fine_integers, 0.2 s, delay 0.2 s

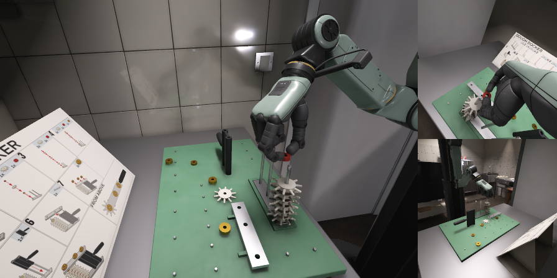R 484 137 193, -10 18 -98, 87 49 0, 6, tips 22 37 128, 24 71 131, 8 53 78, -13 50 69. Base. Camera 631 481 422, 2 -89 -46, -100 0 -4
48360,13687,19272,-14974,-25509,-1566,609,2214,3724,12833,2401,7148,13064,815,5338,7799,-1334,5037,6903,0,0,0

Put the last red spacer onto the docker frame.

47834,14218,18997,-14965,-25507,-1567,0,2228,3965,12701,2407,6782,12901,817,5347,7801,-1332,5041,6895,7,0,0
